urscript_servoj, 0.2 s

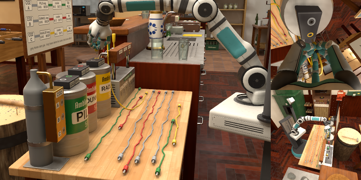R joints -27 32 60 -34 68 63, 755 214 343, 54 -30 -78, 70 -36 62, 10, tips 0 -13 142, 12 -4 142, 9 9 143, -9 9 143, -12 -4 143. Torso joints 513. Base. Camera -281 1355 547, 56 -79 -27, -82 -58 0
servoj([-0.4764, 0.5601, 1.0494, -0.5918, 1.1843, 1.0913])
rq_move(238)
set_thumb([0.000, -0.013, 0.142])
set_index([0.012, -0.004, 0.142])
set_middle([0.009, 0.009, 0.143])
set_ring([-0.009, 0.009, 0.143])
set_little([-0.012, -0.004, 0.143])
set_torso([0.513])
set_base([0.000, 0.000, 0.0000])

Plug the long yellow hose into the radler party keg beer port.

servoj([-0.4739, 0.5687, 1.0543, -0.5783, 1.1824, 1.0831])
rq_move(255)
set_thumb([0.000, -0.007, 0.139])
set_index([0.000, 0.000, 0.135])
set_middle([-0.001, 0.000, 0.135])
set_ring([0.001, -0.001, 0.135])
set_little([0.001, 0.001, 0.135])
